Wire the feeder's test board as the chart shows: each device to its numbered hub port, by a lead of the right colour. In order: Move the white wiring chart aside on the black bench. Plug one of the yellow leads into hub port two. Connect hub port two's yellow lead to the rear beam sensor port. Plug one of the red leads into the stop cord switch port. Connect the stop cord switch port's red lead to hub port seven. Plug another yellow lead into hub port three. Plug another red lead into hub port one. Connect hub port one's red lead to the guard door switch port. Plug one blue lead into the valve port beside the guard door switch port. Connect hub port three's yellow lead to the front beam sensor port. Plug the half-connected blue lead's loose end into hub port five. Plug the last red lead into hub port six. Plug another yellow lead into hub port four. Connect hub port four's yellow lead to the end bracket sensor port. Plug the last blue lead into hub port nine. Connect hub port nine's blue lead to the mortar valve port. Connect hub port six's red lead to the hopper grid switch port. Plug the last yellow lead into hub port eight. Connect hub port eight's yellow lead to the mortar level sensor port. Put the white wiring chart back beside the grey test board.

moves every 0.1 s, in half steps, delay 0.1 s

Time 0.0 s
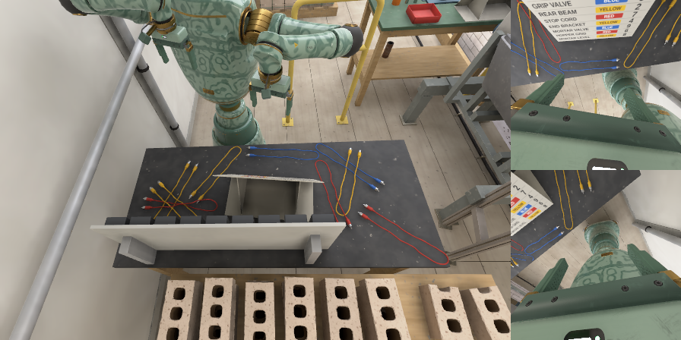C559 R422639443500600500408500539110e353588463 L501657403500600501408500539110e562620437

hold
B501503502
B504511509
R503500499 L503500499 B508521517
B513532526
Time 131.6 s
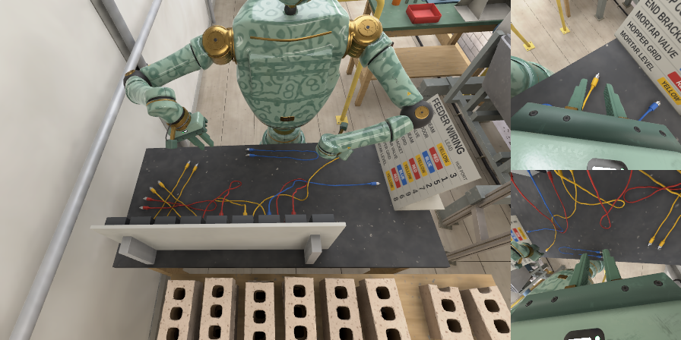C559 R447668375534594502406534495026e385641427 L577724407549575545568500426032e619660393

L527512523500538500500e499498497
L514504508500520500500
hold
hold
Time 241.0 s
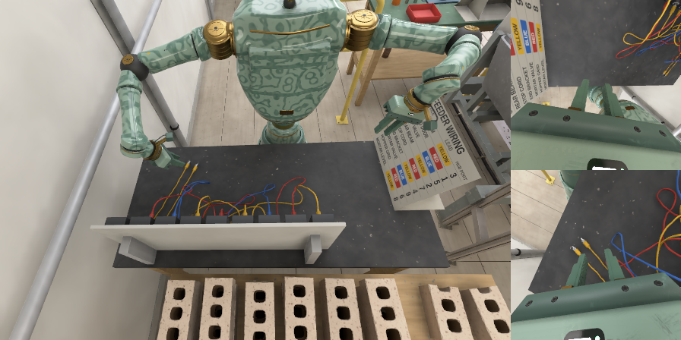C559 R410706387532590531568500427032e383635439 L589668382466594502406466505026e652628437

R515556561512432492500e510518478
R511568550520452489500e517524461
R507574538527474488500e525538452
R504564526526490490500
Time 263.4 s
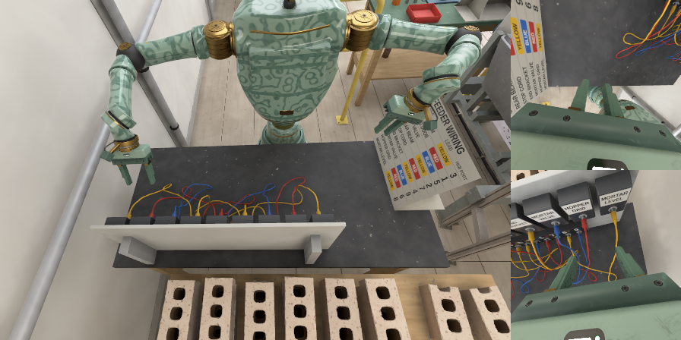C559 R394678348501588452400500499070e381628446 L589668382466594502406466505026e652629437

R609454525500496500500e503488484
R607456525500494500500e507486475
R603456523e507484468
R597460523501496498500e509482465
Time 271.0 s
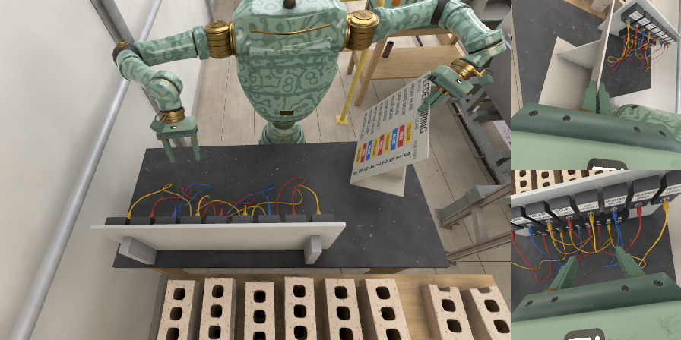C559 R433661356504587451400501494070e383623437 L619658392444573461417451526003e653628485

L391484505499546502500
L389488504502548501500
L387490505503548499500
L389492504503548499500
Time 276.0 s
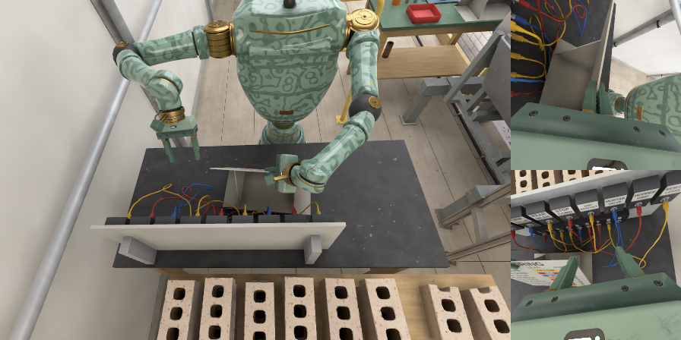C559 R433661357504587451400501494070e383623437 L495681356446569548510449585003e571644385

hold
hold
L503514497499500497523
hold
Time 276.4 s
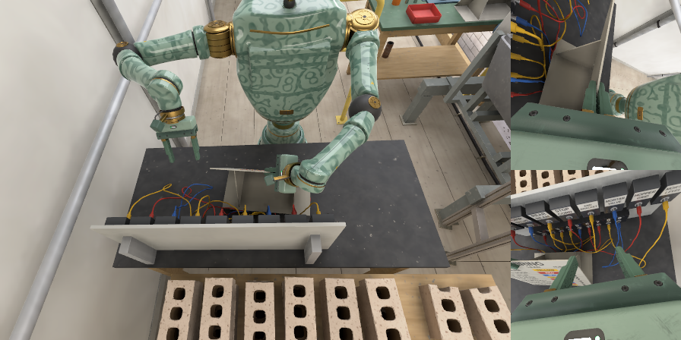C559 R432661357504587451400501494070e383623437 L495681356445569547510449586003e571644385

L501512498
hold
hold
L505494498
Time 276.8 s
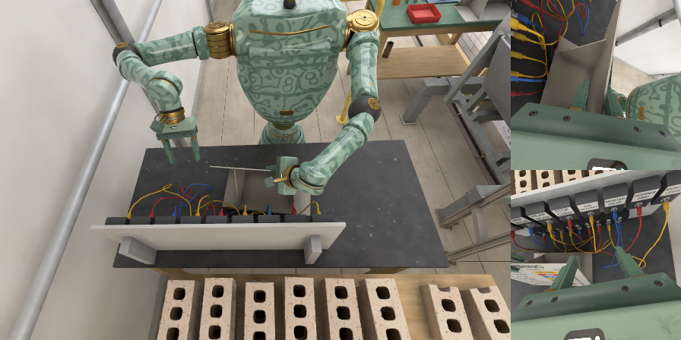C559 R432661356504587451400501494070e383623437 L495683356446570547510449586026e571645385

L509488493
L517476486e501496503
L527464479e499492502
L535456476e501484498
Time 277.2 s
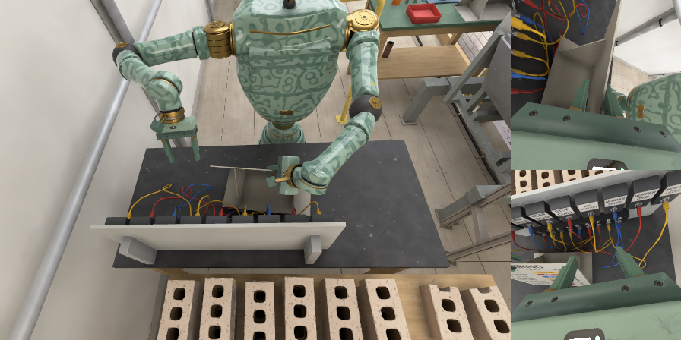C559 R432661356504587451400501494070e383623437 L497680354446570547510450586026e571644385

L542450474498500499500e508478497
L548444486498498499500
L553442508497496497500
L560442533496494494500
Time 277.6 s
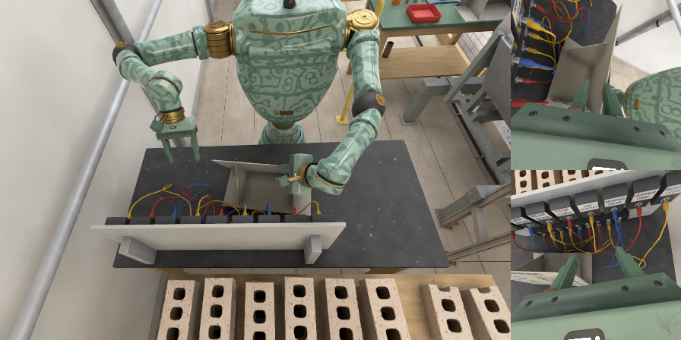C559 R432661356504587451400501494070e383623437 L505670349446570546509450586026e574640384

L562444553497494492500
L561448561499494493500
L558450562499494493500
L546460550499494493500
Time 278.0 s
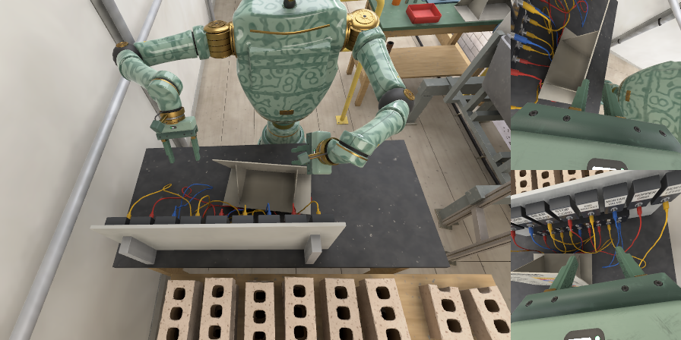C559 R433661356504587451400501494070e383623437 L517659358447574541502453588026e594639386

L532472536
L515484522
L505494509
hold
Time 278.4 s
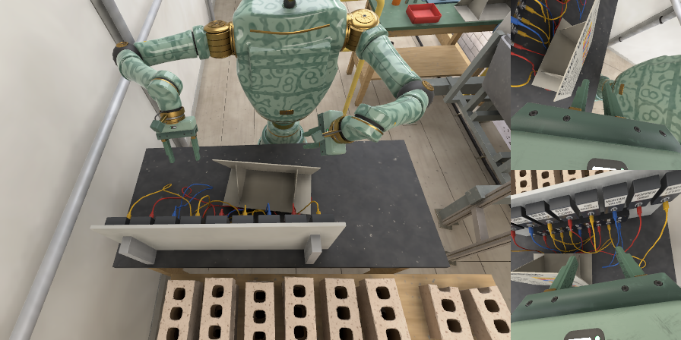C559 R433661356504587451400501494070e383623437 L525652366448576539498454588026e605636388

L501500503501500498500
hold
L499498502500500500500
L500500500500500500524
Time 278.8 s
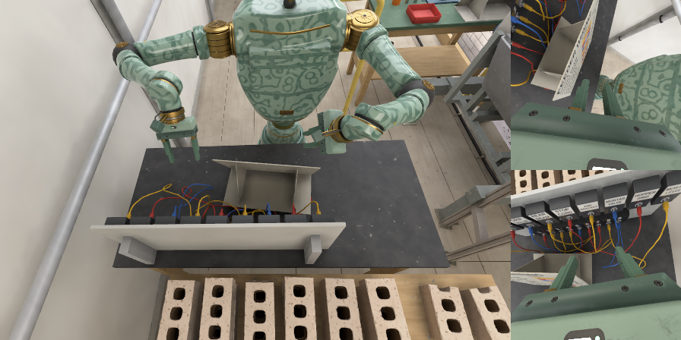C559 R433661356504587451400501494070e383623437 L525652366449577539497453588026e605636388

L492506494499502502500
L479514489498504504500
L462524477498506506500
L445536465497508507500
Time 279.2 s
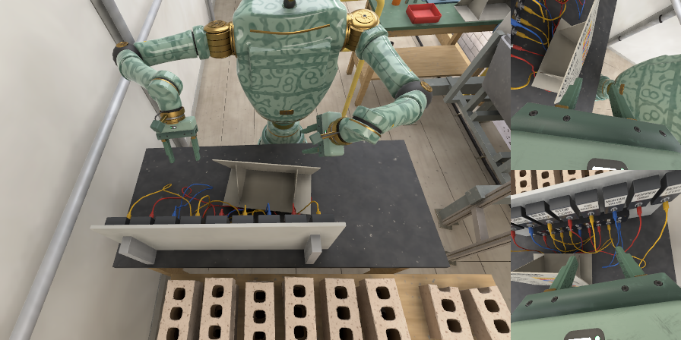C559 R433661356504587451400501494070e383623437 L524653365449576539499453588050e603637388

L433544462496510509500
L433546464496512509500
L440548478497508507500
L447550497498504506500
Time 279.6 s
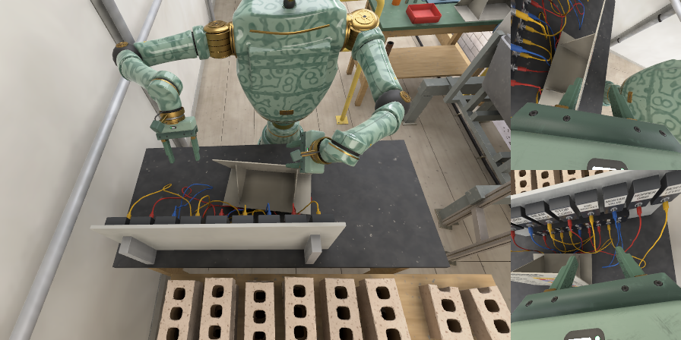C559 R432661356504587451400501494070e383623437 L510662357447574542509455589050e588641385

L456550511
L463548521
L465546526
L467542525500500500500
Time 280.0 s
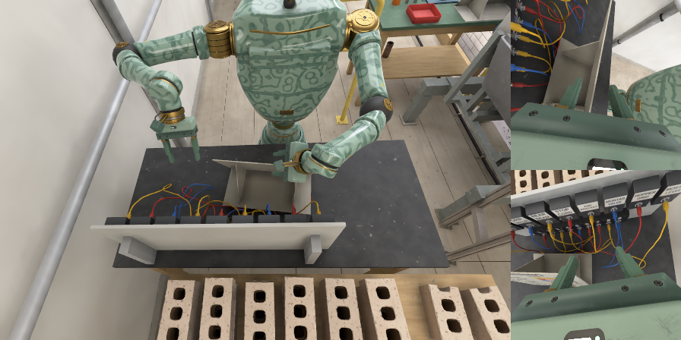C559 R432661356504587451400501494070e383623437 L501671358446573543512456589050e580647386

L475534522
L483524514
L492512508
hold
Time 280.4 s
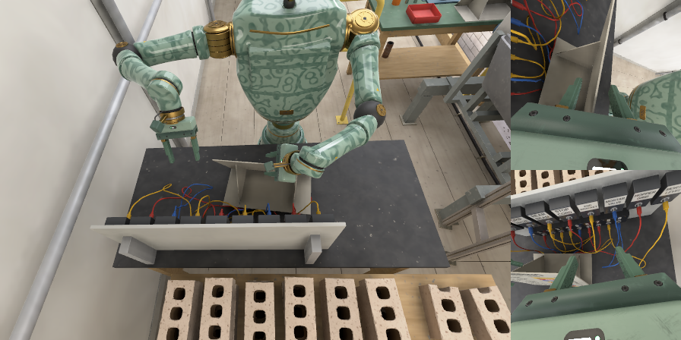C559 R432661356504587451400501494070e383623437 L495680363446573543512456589050e577652387

L499500502
L499500502500500500460
L499500502500500500460
L502498501500500500460
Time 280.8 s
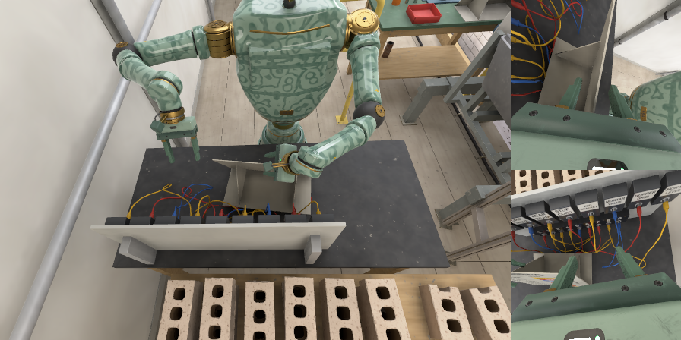C559 R432661356504587451400501494070e383623437 L494681363446573543512456589041e577653387

L502498501500500500489
hold
hold
L501492498
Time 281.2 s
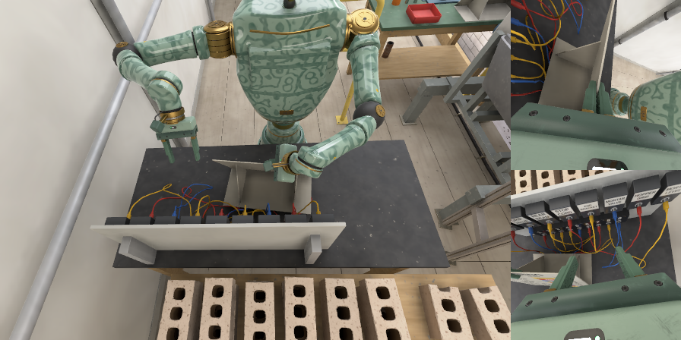C559 R432661356504587451400501494070e383623437 L495681363446573543512456589003e577653387

L501488494
L501486487
L504490480502498501500
L506492472
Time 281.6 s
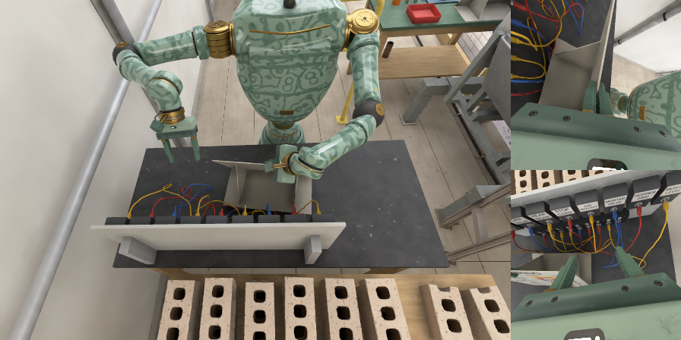C559 R432661356504587451400501494070e383623437 L495679362446572544512455589003e576651387

L507498468503496499500
L506504472
L505510478500498500500
L504512486
